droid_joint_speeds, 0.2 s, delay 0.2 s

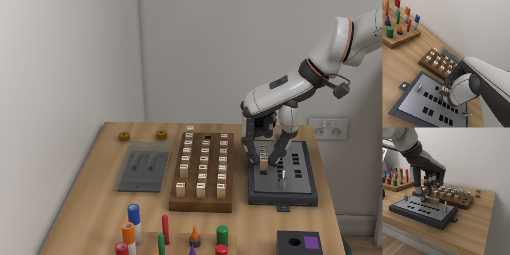R joints 66 -7 129 37 42 -89, 350 -377 53, 5 -4 -100, 92 -38 6, 5, tips 22 48 177, 23 83 178, 10 64 89, -14 61 79, -31 60 72. Torso joints 365. Base. Camera 781 586 642, -25 -86 -44, -96 28 -2

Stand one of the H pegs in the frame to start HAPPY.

[0.00, 0.00, 0.00, 0.00, 0.00, 0.00, 0.93, 0.000, 0.000, 0.000, -0.005, 0.003, 0.000, 0.000, 0.000, 0.016, 0.001, -0.007, 0.012, -0.003, 0.000, 0.015, 0.000, 0.000, 0.000, 0.00]
